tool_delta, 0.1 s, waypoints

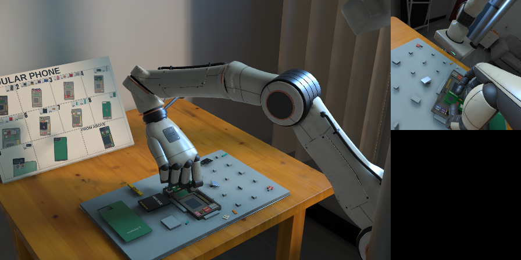R -39 720 1087, -1 100 10, 61 8 -79, 14, tips 24 42 155, 25 91 156, 9 64 89, -15 61 79, -31 59 72. Camera 1511, 0 45 89, 100 0 0

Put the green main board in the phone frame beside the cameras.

R502500506499496499486t501505498i501496498m500499500r500500500l501500500
